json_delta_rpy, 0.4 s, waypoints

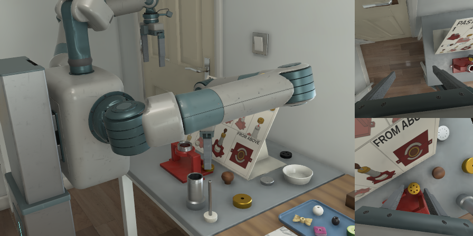R 450 -43 45, 0 0 -100, -64 -77 0, 68. L 517 425 320, 0 0 -100, 0 -100 0, 128. Base. Camera -268 -995 651, 50 79 -35, 84 -55 -4

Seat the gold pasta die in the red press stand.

{"right": {"position": {"x": -1.2, "y": 0.1, "z": -16.7}}, "left": {"position": {"x": 0.0, "y": 0.2, "z": 0.1}, "rotation": {"roll": 0.1, "pitch": -0.1, "yaw": 0.0}}}
